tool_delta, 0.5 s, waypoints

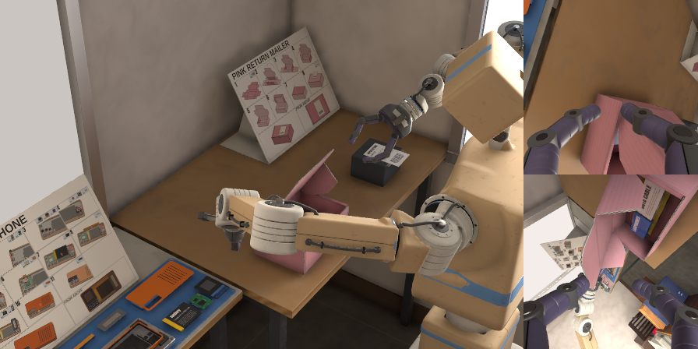R 249 1076 1668, -78 52 -35, 62 68 -39, 44, tips 0 -30 146, 0 30 146. L -56 1205 1497, 5 75 65, 14 -65 74, 20, tips 0 18 146, 0 -18 146. Base. Camera 2135, 0 57 82, 100 0 0

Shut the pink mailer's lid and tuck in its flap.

R501500500500500501499t500500500i500500500 L483569586515501560500i500499500 B500500500
